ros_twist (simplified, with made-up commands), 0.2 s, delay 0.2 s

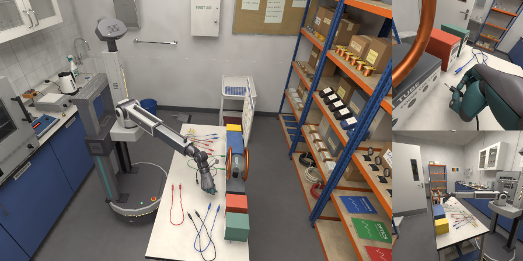R 713 -562 30, 38 1 -92, 1 -100 0, 0, tips 19 36 105, 19 56 104, 7 33 71, -8 29 65, -17 31 57. Base. Camera 644 -1469 1152, -4 81 -59, 100 6 1

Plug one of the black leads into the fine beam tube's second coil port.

twist: {linear: {x: -0.070, y: 0.018, z: -0.032}, angular: {x: 0.04, y: -0.25, z: -0.34}}
gripper: {position: 0.000}
thumb: {thumb_x: 0.000, thumb_y: 0.000, thumb_z: 0.000}
index: {index_x: 0.000, index_y: 0.000, index_z: 0.000}
middle: {middle_x: 0.000, middle_y: 0.000, middle_z: 0.009}
ring: {ring_x: -0.004, ring_y: -0.002, ring_z: 0.013}
little: {little_x: -0.004, little_y: 0.000, little_z: 0.015}
cmd_vel: {linear: {x: 0.000, y: 0.000}, angular: {z: 0.00}}
